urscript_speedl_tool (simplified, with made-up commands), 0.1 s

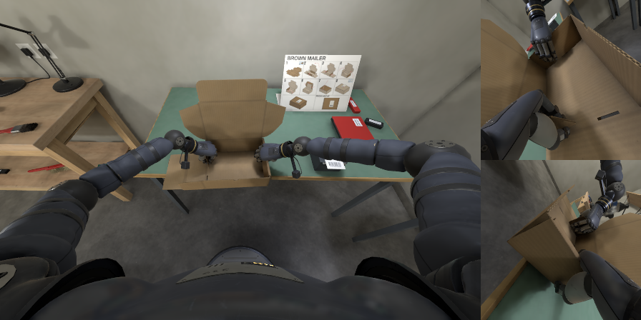R 117 631 442, -3 92 40, -100 -4 1, 9, tips 16 42 122, 21 65 125, 4 66 125, -12 69 121, -27 67 109. L -143 636 437, -4 99 12, -96 0 -28, 0, tips 15 -30 123, 20 -42 123, 4 -46 125, -13 -48 122, -28 -49 110. Base. Head 0 55. Camera 1477, 0 82 57, 100 0 0

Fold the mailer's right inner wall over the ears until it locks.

right: speedl(in_tool([0.004, -0.002, 0.011, 0.00, 0.00, 0.00]), a=5)
right: rq_move(255)
right: set_thumb([0.000, 0.000, 0.000])
right: set_index([0.000, 0.000, 0.000])
right: set_middle([0.000, 0.000, 0.000])
right: set_ring([0.000, 0.000, 0.000])
right: set_little([0.000, 0.000, 0.000])
left: speedl(in_tool([0.002, -0.005, -0.003, 0.00, 0.00, 0.00]), a=5)
left: rq_move(255)
left: set_thumb([0.000, 0.000, 0.000])
left: set_index([0.000, 0.000, 0.000])
left: set_middle([0.000, 0.000, 0.000])
left: set_ring([0.000, 0.000, 0.000])
left: set_little([0.000, 0.000, 0.000])
set_base([0.000, 0.000, 0.00])
set_head([0.00, 0.00])
